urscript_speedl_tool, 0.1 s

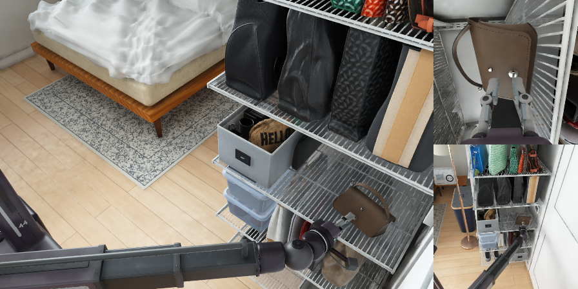R 323 845 561, 80 14 58, -11 99 -10, 19. Camera 902, -2 70 72, 100 4 0

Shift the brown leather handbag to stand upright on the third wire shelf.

speedl(in_tool([0.032, -0.092, 0.015, 0.45, 0.01, -0.02]), a=5)
rq_move(186)
